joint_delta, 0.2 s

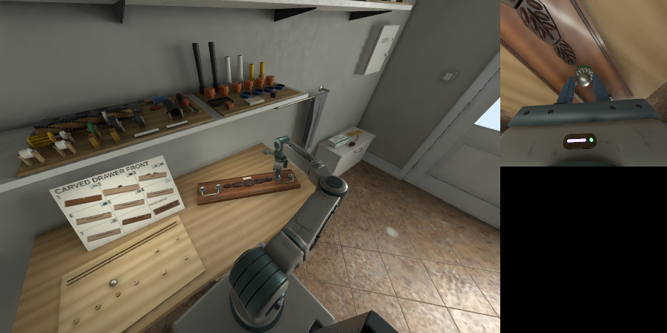R joints 93 90 87 77 -89 88 -44, 407 -510 60, 0 1 -100, 47 -88 -1, 33. Torso joints 587. Base. Camera -14 94 766, 55 -50 -67, -67 -74 0

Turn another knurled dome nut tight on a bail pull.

R500500500499500500499478 B500500500
